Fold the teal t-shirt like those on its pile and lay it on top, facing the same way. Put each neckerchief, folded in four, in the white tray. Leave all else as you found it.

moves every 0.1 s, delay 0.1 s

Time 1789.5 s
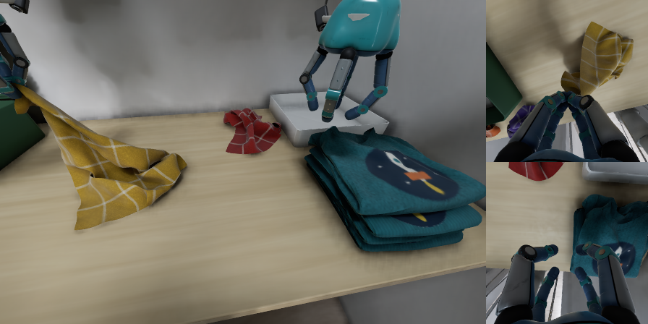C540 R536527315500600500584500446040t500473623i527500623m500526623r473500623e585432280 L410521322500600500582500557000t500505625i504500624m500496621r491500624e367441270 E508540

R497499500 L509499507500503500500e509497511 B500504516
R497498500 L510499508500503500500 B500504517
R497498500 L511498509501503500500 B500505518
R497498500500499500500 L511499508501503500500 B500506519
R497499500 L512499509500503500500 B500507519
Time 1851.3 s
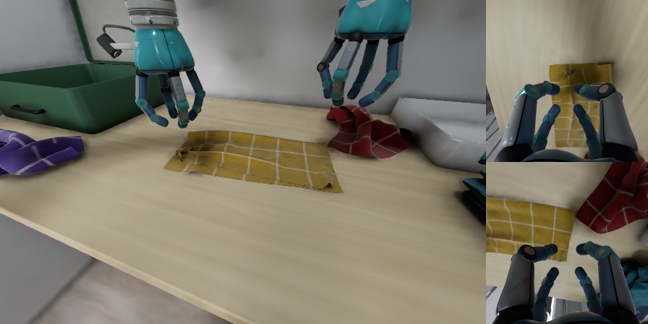C536 R543519323500600500568500426042t500472623i528500623m500527624r472500623e603448286 L472530324500600500445500583028t500522621i520500620m500480620r480500620e416439296 E502536

L498515491500497500500t500501503i502500503m500498503r498500503e504503502
L498516493500497500500t500494497i490500496m500510496r510500496
L498516495500497500500t500483491i476500487m500524487r524500487
L499517496500497500500t500500501i501500501m500499501r498500501
L500517498
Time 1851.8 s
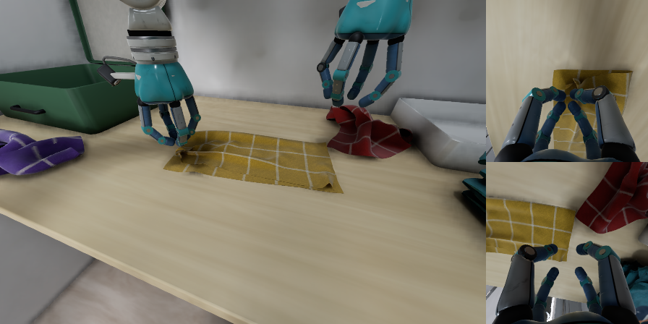C536 R543519323500600500568500426042t500472623i528500623m500527624r472500623e603449286 L471539321500600500440500580006t500512618i508500617m500492616r493500617e417442297 E502536

L500515499t500509505i513500506m500488506
L499513500
L500510500t500501500
L500508499
hold
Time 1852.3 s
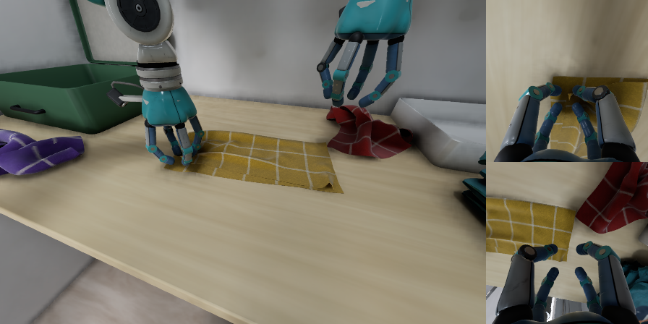C536 R543519323500600500568500426042t500472623i528500623m500527624r472500623e603449286 L471547321500600500439500579027t500521623i520500623m500480623r480500623e419447299 E502536

hold
hold
Lt500495500i495500500m500505500r505500500
hold
Lt500495500i495500500m500505500r505500500
Lt500495500i495500500m500505500r505500500
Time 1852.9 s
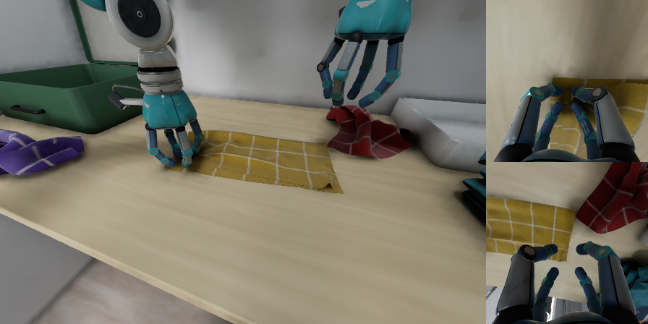C536 R543519323500600500568500426042t500472623i528500623m500527624r472500623e603449286 L471548321500600500439500580021t500517623i518500623m500483623r482500623e419448299 E502536

Lt500495500i495500500m500505500r505500500
L500499499t500495500i495500500m500505500r505500500
Lt500495500i494500500m500505500r506500500
Lt500495500i494500500m500505500r506500500
Lt500495500i494500500m500506500r507500500
